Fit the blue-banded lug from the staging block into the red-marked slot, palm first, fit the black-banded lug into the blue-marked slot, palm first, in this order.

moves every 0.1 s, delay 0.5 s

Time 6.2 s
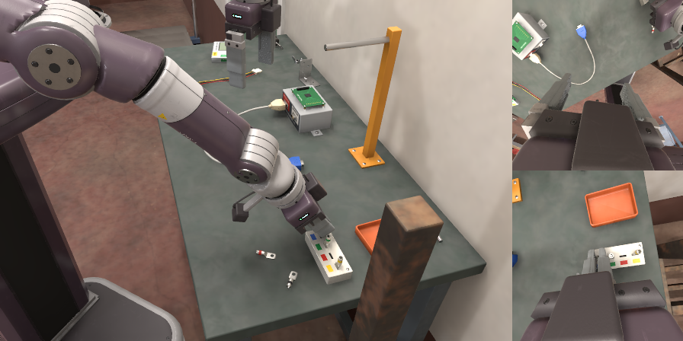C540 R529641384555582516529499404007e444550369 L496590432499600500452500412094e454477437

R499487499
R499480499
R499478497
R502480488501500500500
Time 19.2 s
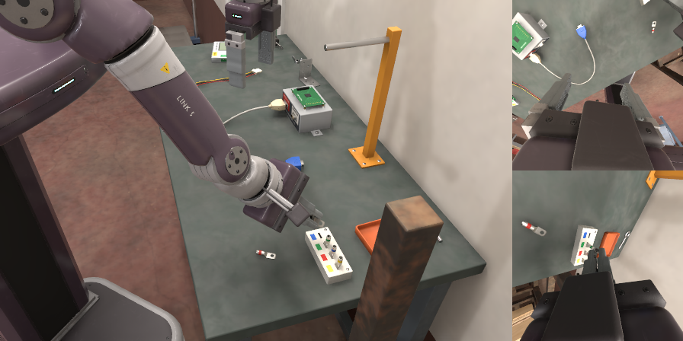C540 R522630379562575524559436550007e446530364 L496590432499600500452500412094e454478438

R498499499531537513500
R498499499530537512500
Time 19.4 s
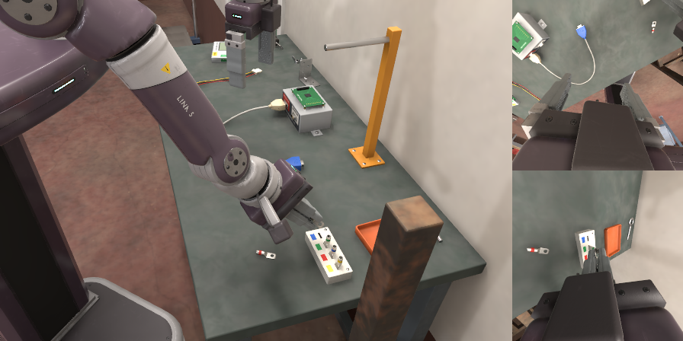C540 R522630379562575524574434516007e447530364 L496590432499600500452500412094e454478438

R499499500528534511500
R499500501524530510500
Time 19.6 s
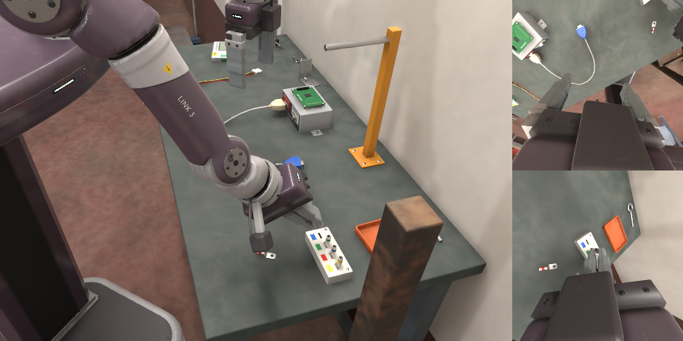C540 R522630379562575524578439488007e447529364 L496590432499600500452500412094e454478438

R502506506515523507500
R505512512506515505500
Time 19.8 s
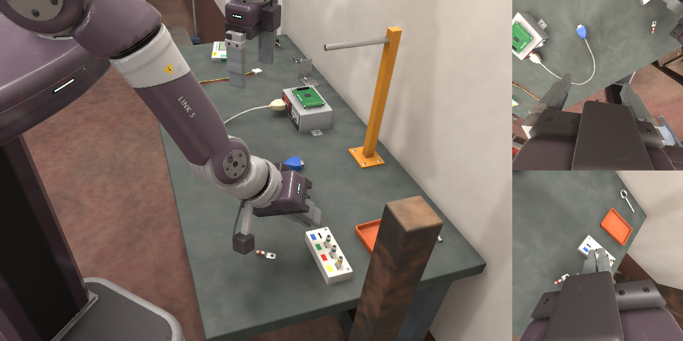C540 R522630379562575524572458445007e448529364 L496590432499600500452500412094e454478438

R503516510502508503500
R501515504
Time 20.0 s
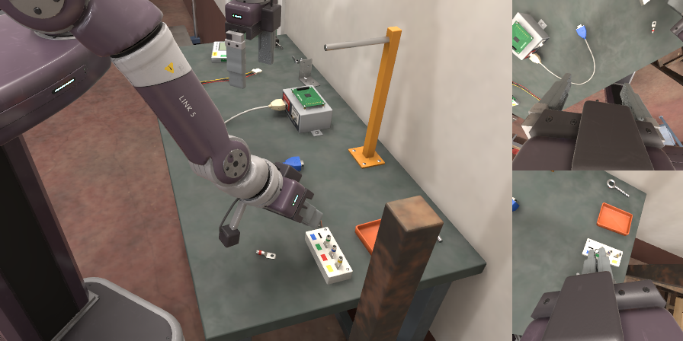C540 R522630379562575523556479420007e448529364 L496590432499600500452500412094e454478438

R500509500500501499500
R499504499
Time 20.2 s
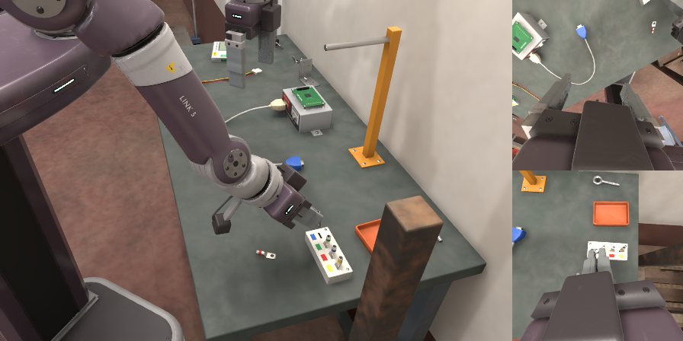C540 R522630379561575523543493410007e449529364 L496590432499600500452500412094e454478438

hold
R498500500
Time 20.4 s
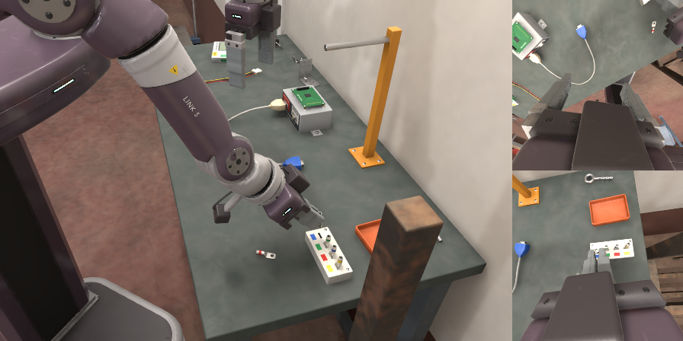C540 R524634382561577519530500405007e449533368 L496590432499600500452500412094e454478438

hold
hold
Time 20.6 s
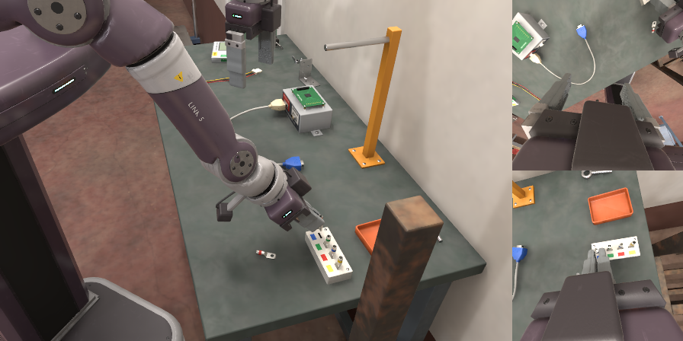C540 R524638383561577519529500404007e449536368 L496590432499600500452500412094e454478438

hold
hold
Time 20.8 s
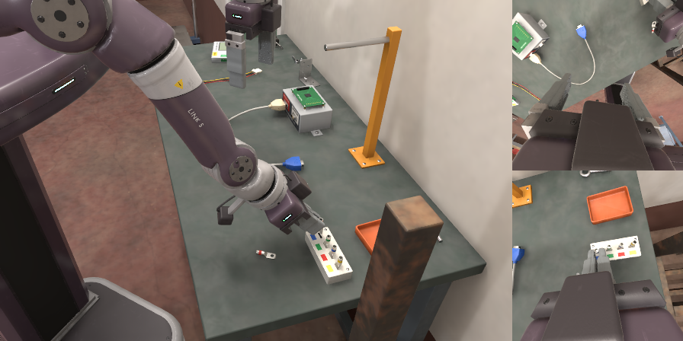C540 R524638383561577518529500404007e449537368 L496590432499600500452500412094e454478438

hold
R499500500
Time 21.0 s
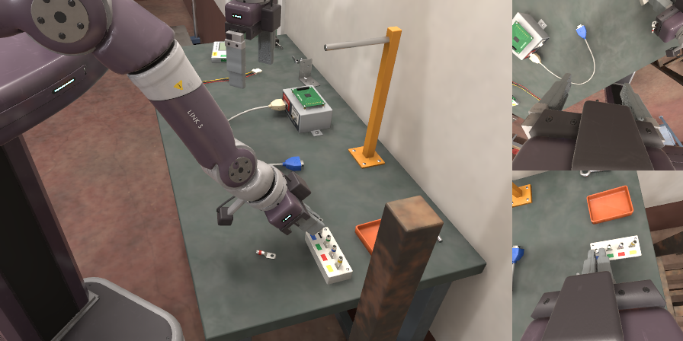C540 R524638383561577518529500404007e449537368 L496590432499600500452500412094e454478438

R499500500500501500500
R499501500
R499501500
R498501500
R498501500
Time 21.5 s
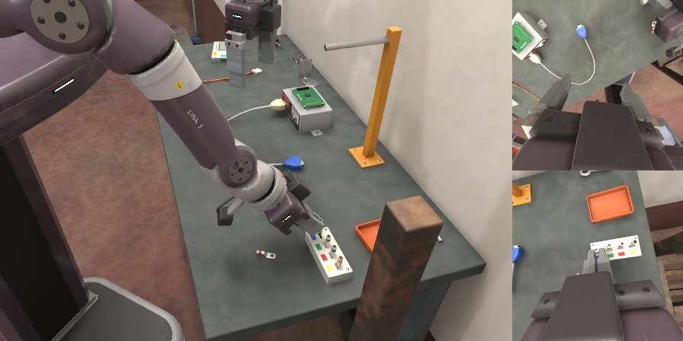C540 R524638383561577518529500404007e449537368 L496590432499600500452500412094e454478438

R499502500
R499503500
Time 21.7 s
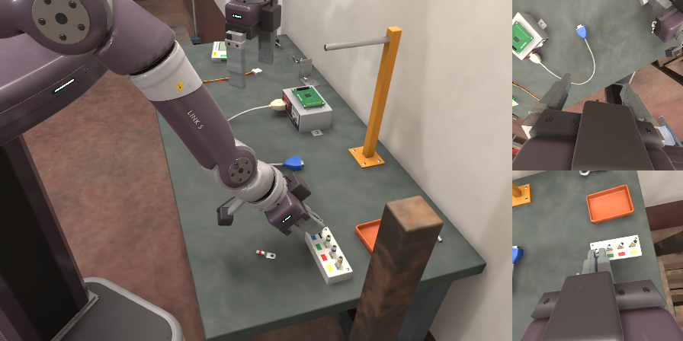C540 R524639383561577518528500404007e449537369 L496590432499600500452500412094e454478438

R499504500
R499504500
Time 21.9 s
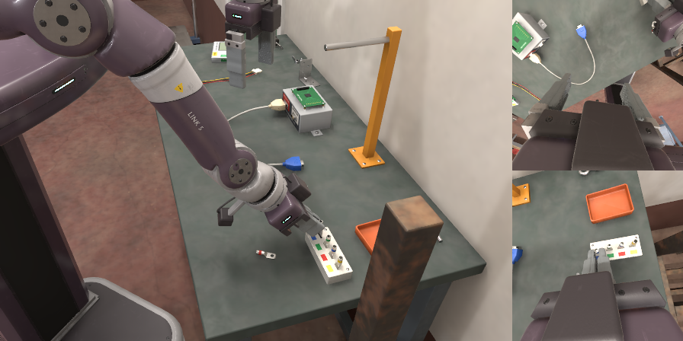C540 R524639383561577518528500404007e449538369 L496590432499600500452500412094e454478438

R498504500
R498503499
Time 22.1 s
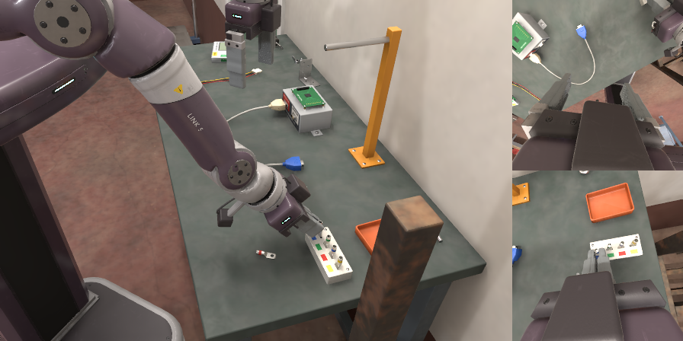C540 R524640383561577518528500404007e450538369 L496590432499600500452500412094e454478438

hold
R498500500
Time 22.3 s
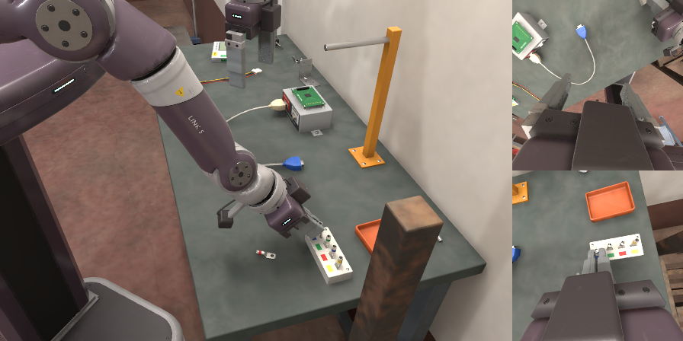C540 R524641383561577518528500404007e450539369 L496590432499600500452500412094e454478438

hold
hold
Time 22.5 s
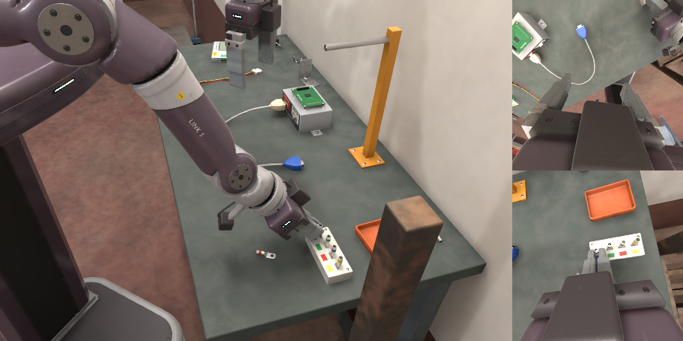C540 R524642383561577518528500404007e450540369 L496590432499600500452500412094e454478438

R499499500499500501510
R499499500500500501507
